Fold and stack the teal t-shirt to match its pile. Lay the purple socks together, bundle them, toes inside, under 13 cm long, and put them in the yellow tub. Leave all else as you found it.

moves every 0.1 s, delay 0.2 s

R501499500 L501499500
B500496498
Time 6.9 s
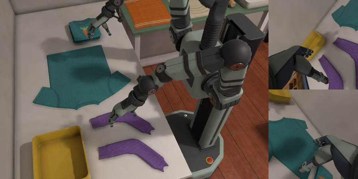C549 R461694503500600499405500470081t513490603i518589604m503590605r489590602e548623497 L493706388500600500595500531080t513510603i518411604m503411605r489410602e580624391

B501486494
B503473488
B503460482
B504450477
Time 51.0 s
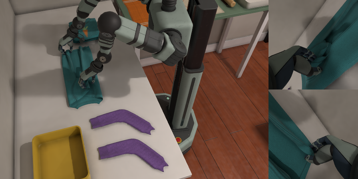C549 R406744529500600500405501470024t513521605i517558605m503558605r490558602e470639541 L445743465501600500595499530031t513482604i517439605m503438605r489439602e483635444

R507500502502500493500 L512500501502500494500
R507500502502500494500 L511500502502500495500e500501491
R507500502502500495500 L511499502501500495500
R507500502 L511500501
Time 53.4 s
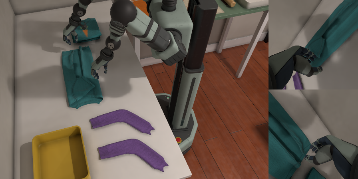C549 R416728532513599504405514470024t513521604i517558605m503558605r490558602e480625541 L462727469513599504594486530031t513482604i517439605m503438605r489439602e496620440

hold
B501500499
B507503489
B518508472
B527511459
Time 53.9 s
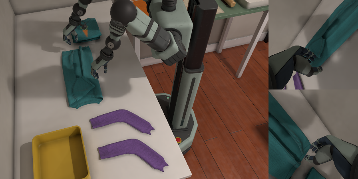C549 R415727533513599504405514472024t513521604i517558605m503558605r490558602e480624542 L461726470513599504595486529031t513482604i517439605m503438605r489439602e494620440

B529512456
B523510465
B511505483
hold
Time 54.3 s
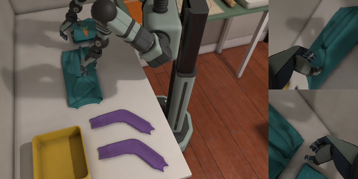C549 R408729543514599503403514482024t513521604i517558605m503558605r490558602e474625544 L446727475514599503597485518031t513482604i517439605m503438605r489439602e479620442

hold
hold
hold
L496502500
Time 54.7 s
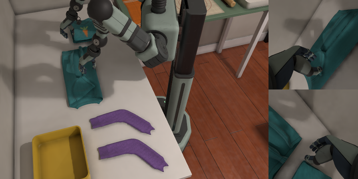C549 R409727545513599503402513484024t513521604i517558605m503558605r490558602e474624545 L446726476513599502598487517031t513482604i517439605m503438605r489439602e475619443

hold
hold
hold
hold
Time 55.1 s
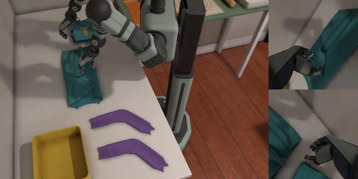C549 R408728545514599503402514484024t513521604i517558605m503558605r490558602e473625545 L445727476514599502598486517031t513482604i517439605m503438605r489439602e475620443

R501499498500499500500t500499500i500501500m500501500r500502500 L500500499t500502500i500498500m500499500r500498500
R503499497500498500500t500495500i500505500m500505500r500505500 L499500498500501500500t500504500i500496500m500496500r500496500
R506498493500497501500t500492500i500507500m500507500r500508500 L499499496500503500500t500504500r500496500
R509497490499495501500m500506500 L498499494500505501500
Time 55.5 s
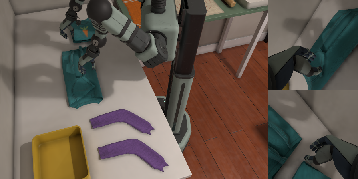C549 R409728544514599503403514482027t513519605i517559605m503559605r490560602e474624545 L445727476514599502598486516034t513484604i517437605m503437606r489437602e475620442

R512497486499493501500 L497499491501506501500
R513497483499491501500t500499500 L496500490501507501500
R516496479499489501500 L495500488500509502500
R518496476499488502500e507493504 L494500487500511502500
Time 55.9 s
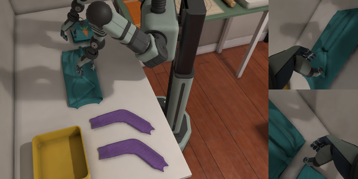C549 R412727540512599503404512474039t513513604i517565606m503565605r490566602e475623544 L443726473513599502599487509038t513486604i517435605m503435606r489434602e475620437

R520496472499486502500e507493505 L494499485501512501500
R522496470499485502500 L493499484501513502500
R522497468498484502500 L492499483500513502500
R522498467498484502500e504497499 L492500484500514502500
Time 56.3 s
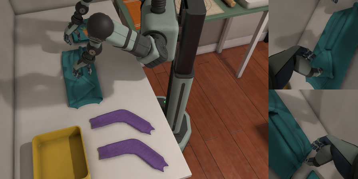C549 R420725529508600503411509456039t513513604i517565605m503565605r490566602e479619544 L440727467511599501599489492038t513486604i517435605m503434606r489434602e476623424

R521498468498484502500e502497504 L493500485501514502500
R520498468498483502500e501498500 L494500485501514502500
R520498467498483502500e501500493 L494499486500514502500
R520499466499484502500e499501497 L494500486500514502500
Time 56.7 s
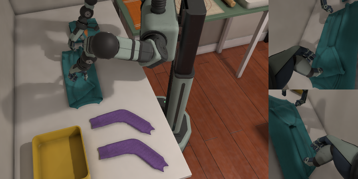C549 R430724512504600502426504432039t513513605i517565605m503565605r490566602e482617542 L437727459508600500595492469038t513486604i517435605m503434606r489434602e483631405

R519499466498484502500e496503502 L495500486501514502500
R517499467498484502500e496505499 L495500487501514502500
R516500466499484501500e494506498 L495501488500514502500
R517501465499484500500e492507496 L495501487500514502500
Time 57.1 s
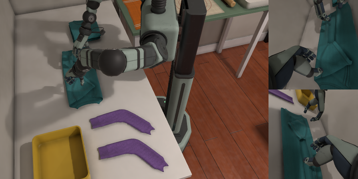C549 R437724499501600501443501418039t513513605i517565606m503565605r490566602e482617541 L434727453506600500588495452038t513486604i517435605m503434606r489434602e487637396

R516501463499484500500e492509492 L495500488500514502500
R516502463500484500500e491511492 L496501488500514501500
R517503463500484500500e489513492 L497501489501514501500
R516503463500484500500e486516492 L497501489501513502500
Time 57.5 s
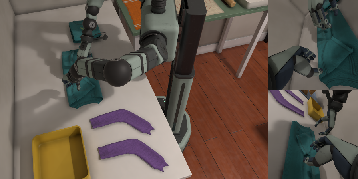C549 R445725481500600500467500405039t513513605i517565606m503565605r490566602e479621538 L431728447503600499573498432038t513486604i517435605m503434606r489434602e492643390

R515504463500484500500e484519493 L497501490500513502500
R515505463499484500500e484522492 L498502491500513502500
R514507465499484500500e484525490 L498506491501512501500
R513508468500485500500e485526489 L498509491501511500500
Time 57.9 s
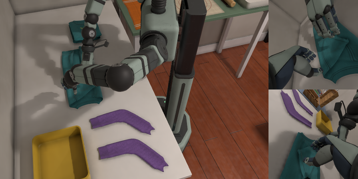C549 R452727464500600500492500400039t513513605i517565605m503565605r490566602e473629535 L430729442500600500558500419038t513486604i517435605m503434606r489434602e494645388

R511508472500487500500e488525488 L498512492501510500500
R509509477500488500500e491523487 L499513494501509501500
R507513482501491501500e492523487 L500512496500507501500
R506516485502494501500e493524487 L500511496500506501500
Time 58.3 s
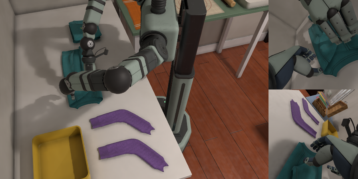C549 R456730452500600500510500401039t513513605i517565606m503565605r490566602e468637531 L428734438500600502546502411038t513486604i517435605m503434606r489434602e492647388

R505516489502496500500e494523489 L500509497500505500500
R503514492501497500500e495520493 L500507498500504500500
R502510496e496515496 L500504500
R502506498500499501500e497510498 L501502500500501500500
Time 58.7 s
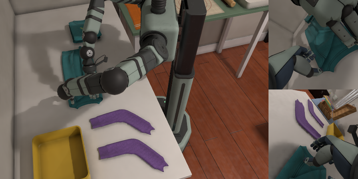C549 R458737446500600503520503402039t513513605i517565606m503565605r490566602e465646526 L428739436499600502538502408038t513486604i517435605m503434606r489434602e489650388

hold
hold
R501499501500500500500
hold
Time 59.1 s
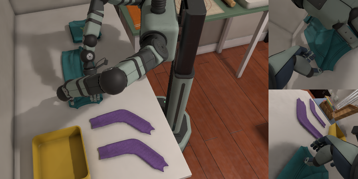C549 R458740445499600503521503402039t513513605i517565605m503565605r490566602e464650525 L428740436499600502537502407038t513486604i517435605m503434606r489434602e488650389

hold
hold
hold
R501499502 L501498502
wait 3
R501501501 L502500501
R502502501e497507501 L503501502
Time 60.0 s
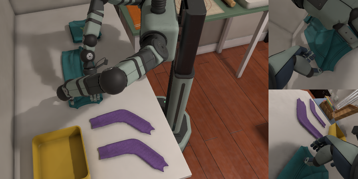C549 R458740445499600503521503402039t513513605i517565605m503565605r490566602e464650525 L428739436499600502537502407038t513486604i517435605m503434606r489434602e488650389

R505503501e496509502 L504503502
R506504501e497508501 L504505502
R505506501e497509500 L504506502
R504508501e496512500 L504507502
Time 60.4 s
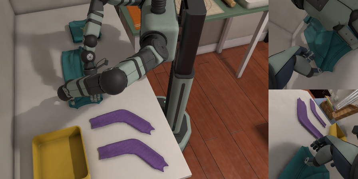C549 R459741445499600503521503402039t513513605i517565605m503565605r490566602e463652526 L429740437499600502537502407038t513486604i517435605m503434606r489434602e488650389

R502509501e497511500 L502509501
R502510501e497512499 L501509501
R501510502 L501508501
R501508501500500500500 L501507501
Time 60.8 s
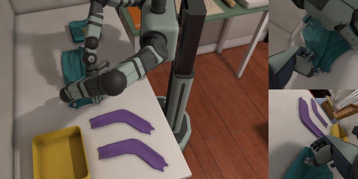C549 R460745445499600503521503402039t513513605i517565606m503565605r490566602e461657526 L430745437499600502537502407038t513486604i517435605m503434606r489434602e486652389

R501506501 L501505501
R501506502 L501503501
hold
Ri501501500 Li501499500
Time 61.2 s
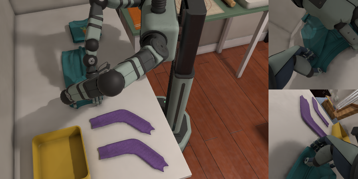C549 R460746445499600503521503402040t513512604i517565605m503564605r490566602e461658526 L430747437499600502537502407038t513486604i517435605m503435605r489434602e485653389

Rm500502501
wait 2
R500506503t500504500i500496500m500498501r500497500 L500503501t500496500i500503500m500503500r500503500
R500505505t500505500i500495500m500496501r500495500 L500504503t500495500i500504500m500505500r500505500
R500505506i500495500 L500504503i500504500r500505500
R500505505t500505500i500495500m500496500r500495500 L500504503t500496500i500504500m500504500r500505500
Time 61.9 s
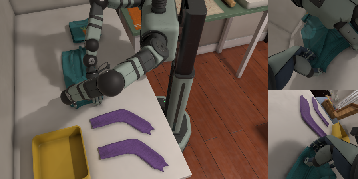C549 R460746445499600503521503402038t513513604i518563605m503564605r490564602e461658526 L429747438498600503537503407035t513485604i518437605m503437605r489436602e485654389

R500505505t500504500i500495500m500496500r500495500 L500504503t500496500i500503500m500504500r500505500
R500505505t500504500i500495500m500496500 L500504503t500496500i500503501m500504501r500505500
R499505505t500504500i500494500m500496501r500496500 L500504503t500495500i500503501m500503501r500505500
R499505506t500504500i500494500m500496501r500496500 L500504503t500495500i500503501m500504501r500505500
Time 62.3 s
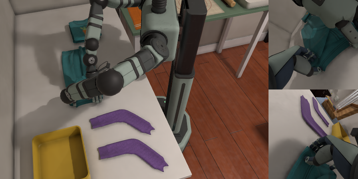C549 R460746446499600503521503402029t513517604i518558605m503559605r490559602e461658527 L429747439498600502537503407028t512483604i518442605m503442604r489442602e484654390

R499505506t500504500i500494499m500496500r500496500 L500504503t500495500i500504500m500504500r500505500
R500505506t500504500i500494499m500495500r500496500 L500504503t500494500i500504500m500504500r500505500
R500505506i500494500m500495500r500496500 L500504503t500494500i500504501m500504501r500505500
R500505506t500503500r500496500 L500504503t500493500i500503501m500504501r500505500
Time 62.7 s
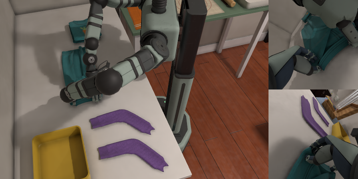C549 R460746447499600503521503402018t513522604i518551605m503554605r490553602e461658528 L428747441498600503536503407017t512479605i518449605m503448605r489449602e483654391

R500505506t500503500i499494500m500495500r500496500 L500504503t500493499i500504500m500504500r500505500
Rt500503500i499493499m500495500r500496500 L500504502t500492499i500505500m500505500r500505500
R499505505t500503500i500492498m500495500r500495500 L500504501t500492499i500505500r500505500
Rt500504501i500493498m500495500r500495500 Li500505499m500504500r500505500
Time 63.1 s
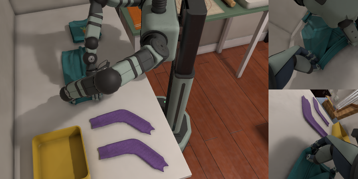C549 R460746448499600503521503402011t512525604i518547606m503551605r490549602e460657529 L428747442499600503537503407008t512475605i517454605m503453605r489454602e482653391

R500506504i500494498m500495500r500495500 Lt500498499i500505498m500505500r500505500
Rm500499499r500495500 Lm500505500
Rt502517494i498490496m501494497r500495500 Lt501488497m500502499
Rt504532485i497481491m501489495 Lt503471489i499511495m501505496
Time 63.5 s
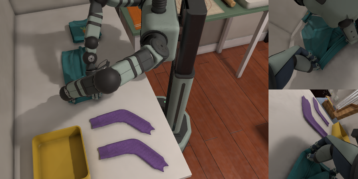C549 R460746449499600503521503402006t512526605i518542605m503547606r490543602e460657529 L428747442498600503536503407002t512473605i518458605m503457605r489460602e482653392

Rt506540475i497474485m501486493 Lt505459478i498519490m501509494
L501504499t507457473i499523486m501511493
Rt507540475i497475485m501488494 L500504499500500500500t507458473
Li498524486
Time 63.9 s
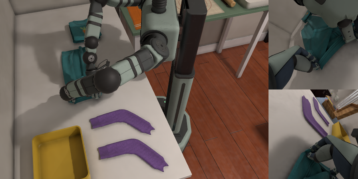C549 R459746449499600503521503402000t512529604i517541605m504543604r489539603e460657529 L428747442499600502536503407000t512471605i515458605m504458605r489462602e482653392

Ri496474484m502488494
R500501503t506540475 L501500500
R500495503m502488494 L501495501m502511494
R500489505t506541475 L500488504
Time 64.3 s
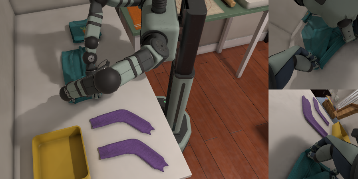C549 R459746449499600503521503402000t513530604i518541605m502542604r490539602e460657529 L428747442498600503536503407000t513469605i518458605m503458604r489462602e482654392

R500483509499500500500 L499481508499500500500
R499477513498500500500m501488493 L499476513t507460474
R497473517t506540474 L498473517499500500500m502511494
R496472519498500499500 L496473519499500499500
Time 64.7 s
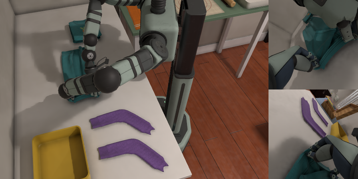C549 R459742451499600503521503402000t513531604i518541605m504541605r490538602e460654532 L427743443499600502536502407000t512468604i518458605m502459604r489462602e483651392

R496473520 L495473519498500499500e496488510
R495474520499500499500 L495474520i496525485m501512493e496488511
R496475521499500499500 L496475521499500500500e495487513
R496476521498500500500 L496476522499500500500e493487514
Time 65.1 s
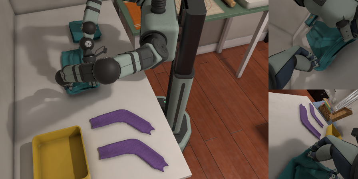C549 R456731458500600500521500402000t513531604i518542605m504541605r490538602e461645542 L425731451500600500536500407000t513467604i518458605m504458605r489462602e482644396

R495477522498500500500 L495477522499500499500e493488515
R494478523 L495478522499500499500e492489516
R494478524499500499500 L495478523499500500500e493489517
R494478525498500499500 L494478525499500500500e492489518
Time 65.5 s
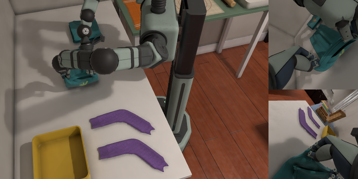C549 R454719469500600498521498402000t513531604i518542605m504541605r490538602e463637555 L422720461501600499536498407000t513467604i518458605m504458605r489462602e479637403

R494479526 L494479526498500500500e491490520
R494480527498500500500 L494480527
R494481527e508497527 L494481527499500500500
R494484525499500499500 L495484525499500499500
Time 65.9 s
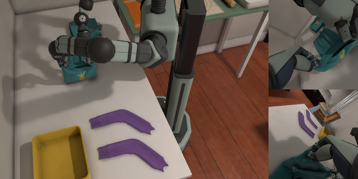C549 R450710479501600496521496402000t513531604i518542605m504541605r490538602e467633567 L419711472501600496536496407000t513467604i518458605m504458605r489462602e476632411

R495488521 L495488521
R496493516 L497492515
R498496510500500500500 L499495509
R500498505 L500498504
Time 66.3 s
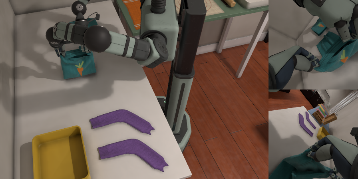C549 R447704488502600494521494402000t513531604i519542605m504541605r490538602e470633575 L416705481502600495536494407000t513467604i518458605m504458605r489462602e474630418

hold
hold
hold
hold
